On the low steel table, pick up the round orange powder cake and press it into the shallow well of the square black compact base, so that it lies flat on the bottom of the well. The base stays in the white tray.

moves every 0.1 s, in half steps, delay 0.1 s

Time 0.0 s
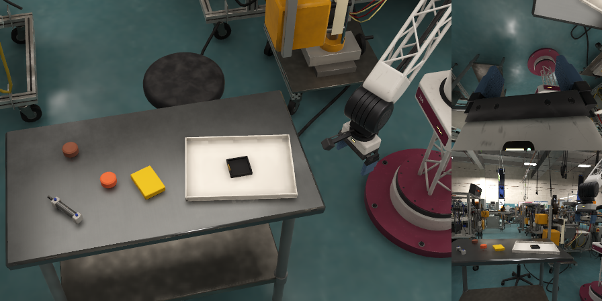C550 R586842525498600500447499585094e678704617

hold
R488502502501502502500
R468506505499504504500
R443512507499506509500
R423516509498508511500
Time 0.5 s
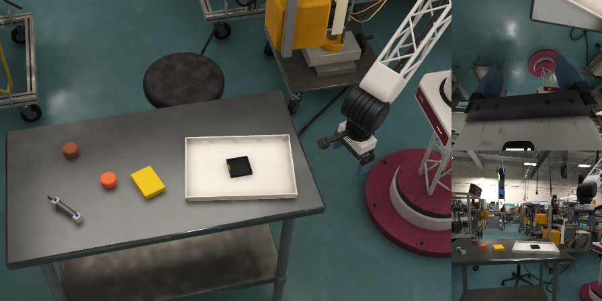C550 R581843526496600500449498586094e676705616

R409518512496510514500
R397520514495512516500
R391520514496512518500
R387520515496512518500
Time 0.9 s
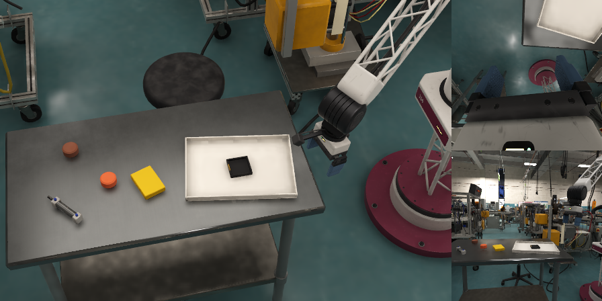C550 R562847528486599498456495590094e668708613

R387522515496512518500
R387522515498512518500
R389522515498512518500
R387520515496512518500
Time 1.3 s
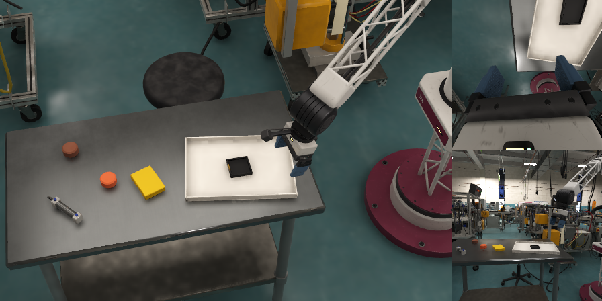C550 R541851531476597498464493593094e656714610

R387522515496512520500
R387524515496514520500
R389524515496514518500
R389524515496512518500
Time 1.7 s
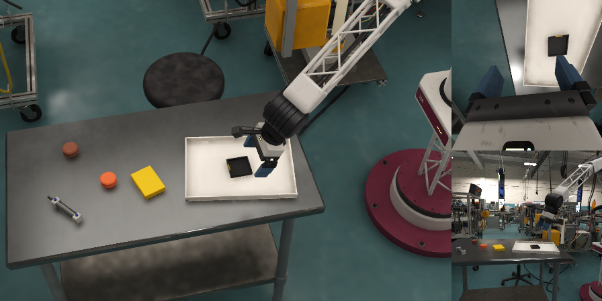C550 R515856534462592498475491596094e644721608

R389524515496512518500
R389524515496512518500
R389526515496512518500
R389526515498512520500
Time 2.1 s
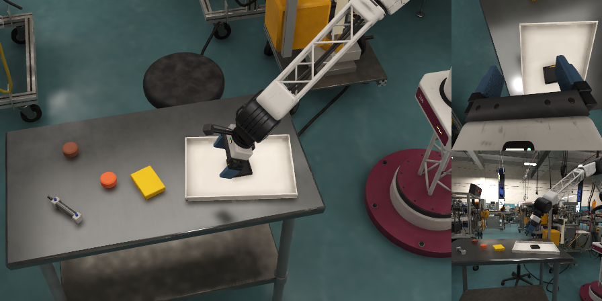C550 R495860537452588499483491598094e631731605

R389526517496514520500
R391526514496512518500
R389526515496512518500
R389528515496512518500
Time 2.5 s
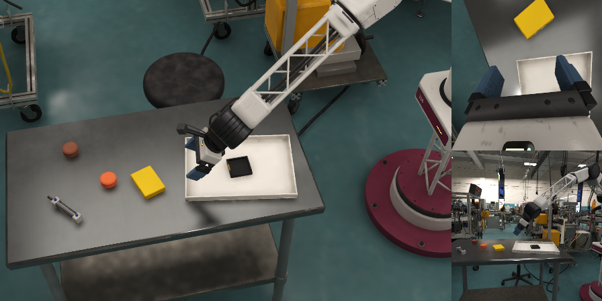C550 R469867541440580502494492600094e618742603

R391528514496512518500
R391528516496512518500
R389528517496514520500
R391530516498514520500
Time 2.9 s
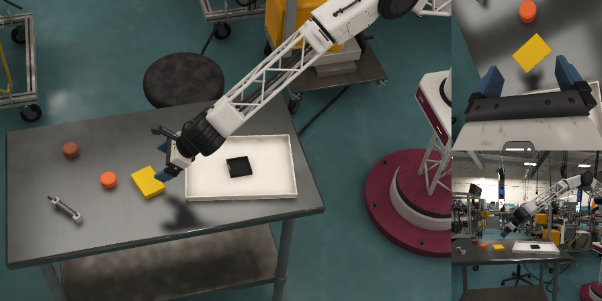C550 R450872544433574505502495600094e605757602

R393532513498512518500
R393532515496512518500
R403530514495510516500
R419526511498508513500
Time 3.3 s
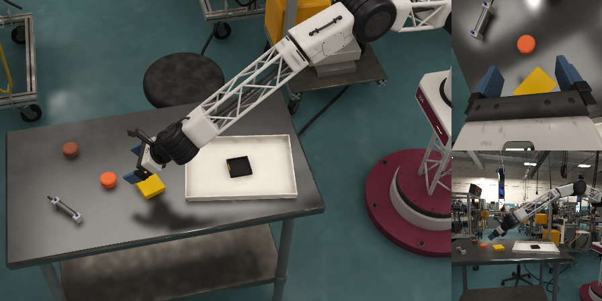C550 R425879548424564511513499599094e592775600

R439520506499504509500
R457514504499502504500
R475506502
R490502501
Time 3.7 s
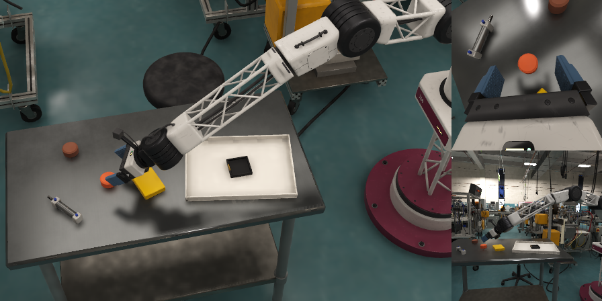C550 R413883549421560513516500599094e584788600

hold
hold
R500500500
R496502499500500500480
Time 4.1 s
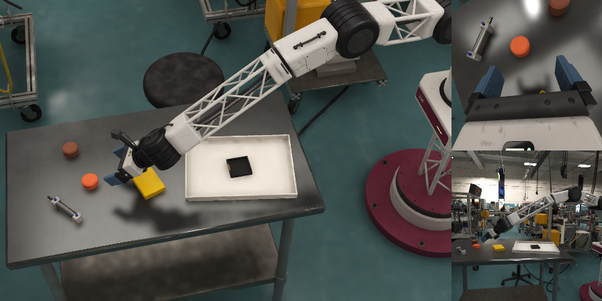C550 R412883549421560513516500599094e583790600

R480502498
R463506498
R447510499
R441518499
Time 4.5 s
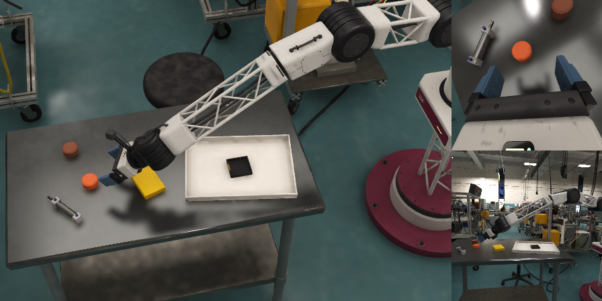C550 R407884549421561513516500599092e581793599

R441522499
R449530499
R464534500
R478534499
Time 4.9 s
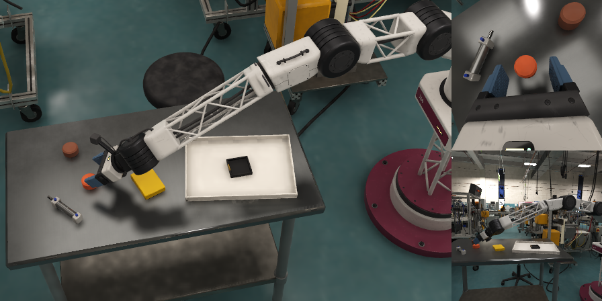C550 R396889549422561513516500599074e573807599

R489526499
R496518501
hold
hold
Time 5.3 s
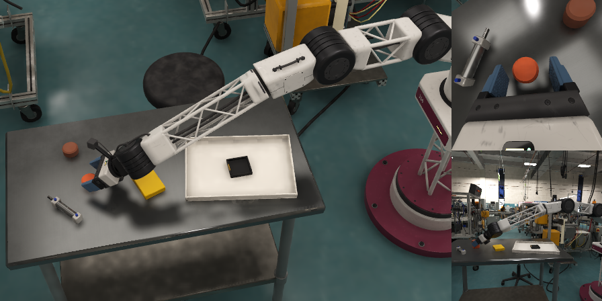C550 R394894549421560513516500599074e571814598

hold
R500502500500500500469
hold
hold
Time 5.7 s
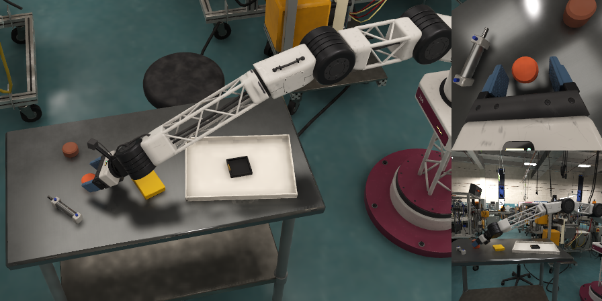C550 R394894549421560513516500599074e571814598

hold
hold
hold
R500500500
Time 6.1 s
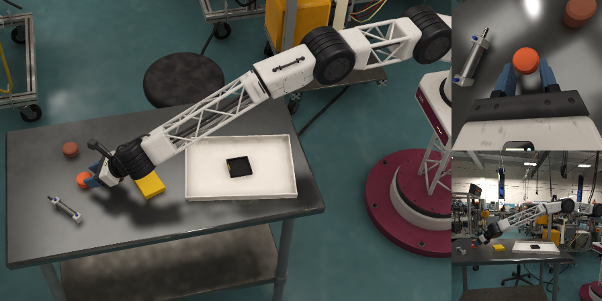C550 R394894549421560513516500599043e571814598

hold
hold
hold
R500500500500500500525
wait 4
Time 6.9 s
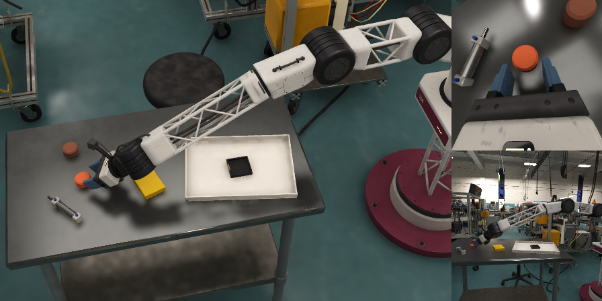C550 R394894549421560513516500599059e571814598

hold
R497500499
R485500501
R473500503
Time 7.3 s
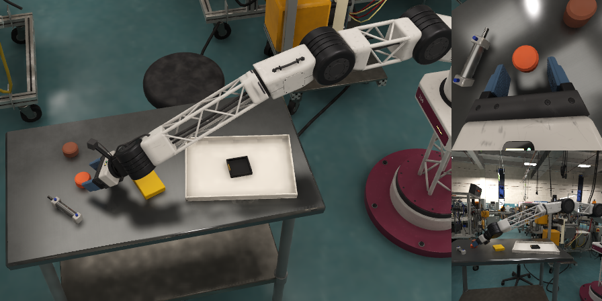C550 R393894549421560513516500599068e571814598

R466500505
R466502505
R472502503
R480500503
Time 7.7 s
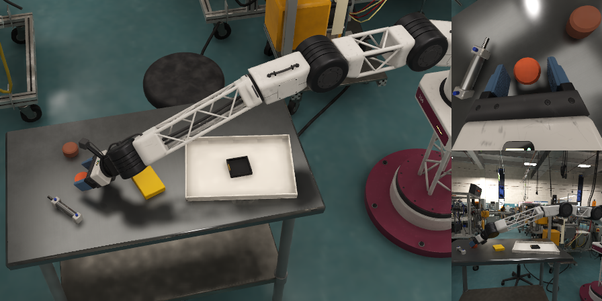C550 R387895550421560513516500599068e567822599

R490498501
hold
R499498498
R499500498501500502475
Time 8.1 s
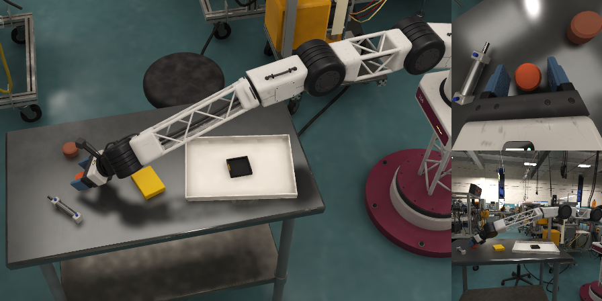C550 R385894550421560513516500599068e566827599

R500500500
hold
hold
hold
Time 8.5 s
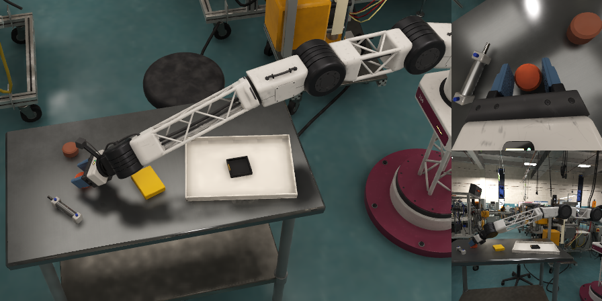C550 R385894550421560513516500599051e566827599

hold
hold
R500502500500500500493
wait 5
R502486499500500500504
R506470500
R522452501
R539448503499498498500
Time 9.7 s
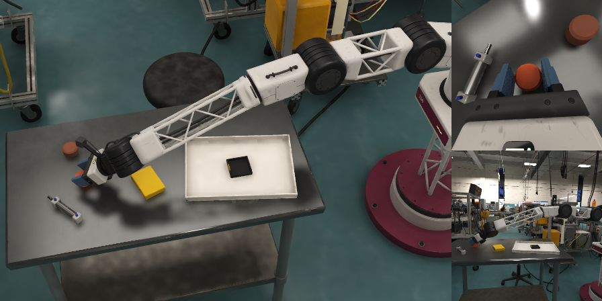C550 R385893550421560513516500599049e566824599

R561442506e539366508
R579444509499496498500e546344510
R592456509502494499500e552346510
R594464510e554362511
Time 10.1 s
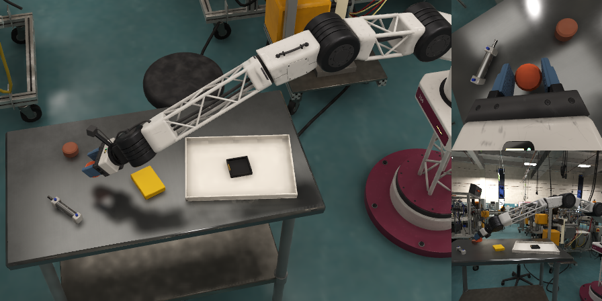C550 R397881551421560511514500599049e574799600

R599474511499496498500
R601476510499494498500
R604480509499494498500
R607484510499494498500
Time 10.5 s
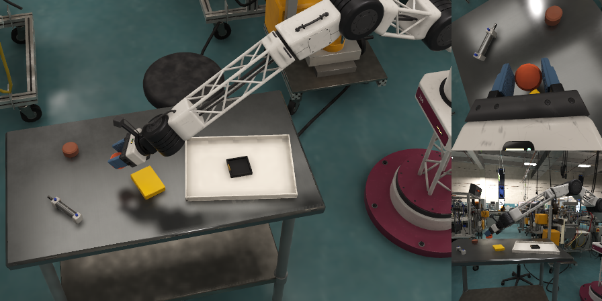C550 R417874553420560508510500599049e586773603

R610488511
R610492511502496499500
R609494509502494499500
R610496511499494498500
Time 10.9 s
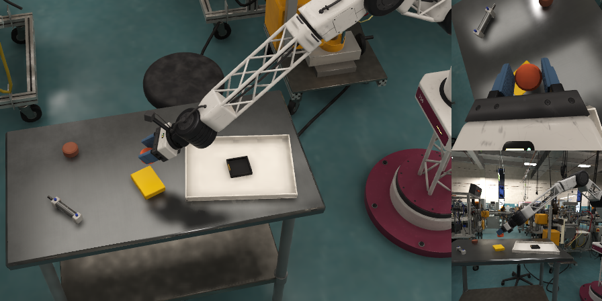C550 R440871555420560506507500600049e599755606

R610498511499494498500
R610500511500494500500
R609502509500496500500
R609504509500496500500
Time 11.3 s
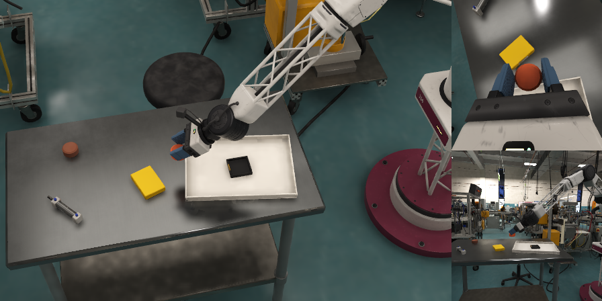C550 R462870558420560502502500600049e613743609

R610508511499494498500
R610510511499494498500
R609512509500494500500
R609516509502494499500
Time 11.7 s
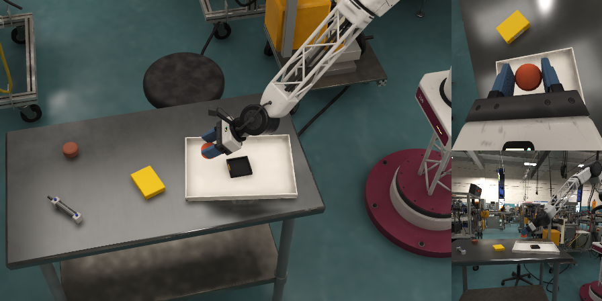C550 R485872560420560498498501600049e627734612

R608522512e554474511
R603524511500496500500e550478510
R592530509500496500500
R572534507499496498500
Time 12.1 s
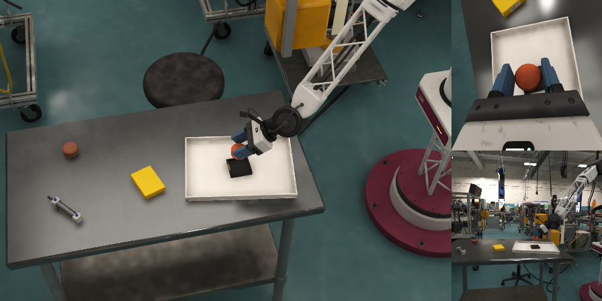C550 R508876562420560496495500600049e639729615

R546536505
R522534503500498500500
R507524502
hold
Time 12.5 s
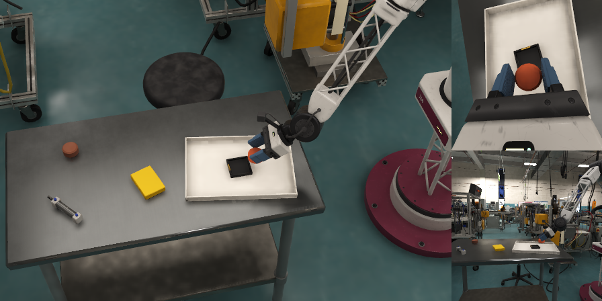C550 R518883563421561494493500600049e643730615

hold
R497500499
R487500498
R472500497
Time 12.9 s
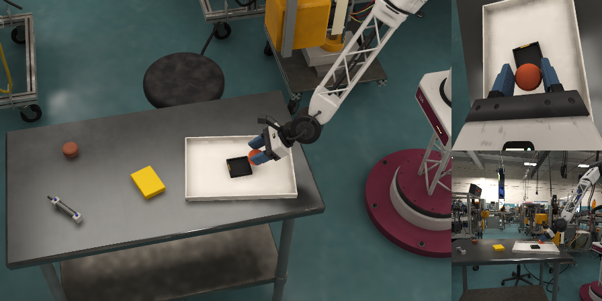C550 R519884563421560494493500600049e643731615

R459502497
R453506497
R457512498
R465520497
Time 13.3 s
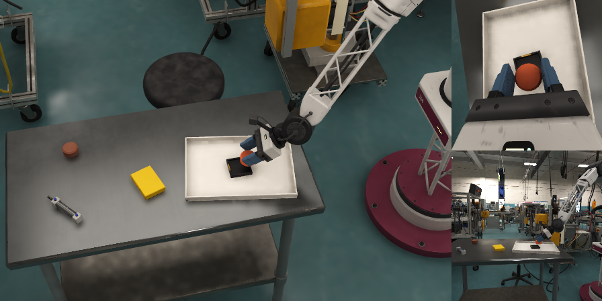C550 R511885563421560494493500600049e638734614

R480526498
R491526499
R498520501
R500516500
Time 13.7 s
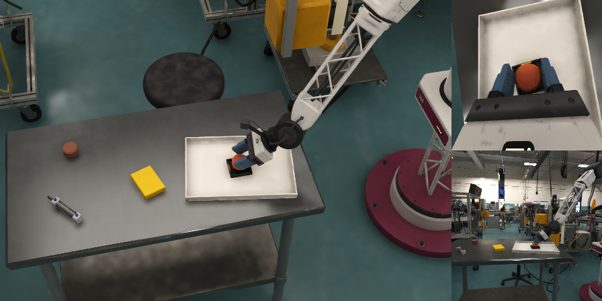C550 R506889562421560494493500600049e633738612

R500512500
R500512500
R500508500
hold
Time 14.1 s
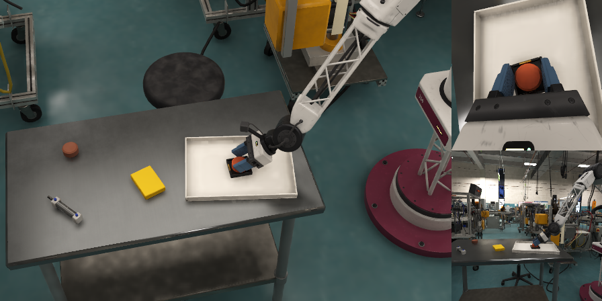C550 R506892563420560494493500600049e632740612

hold
R500504500500500500510
R500502500500500500514
hold
R500500500
hold
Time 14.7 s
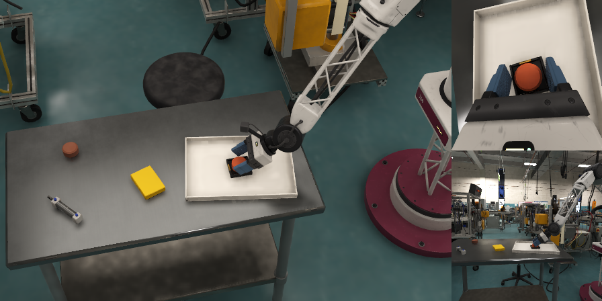C550 R506892562420560494493500600063e632740612

R500496500500500500531
R504480501
R511460501
R526440502
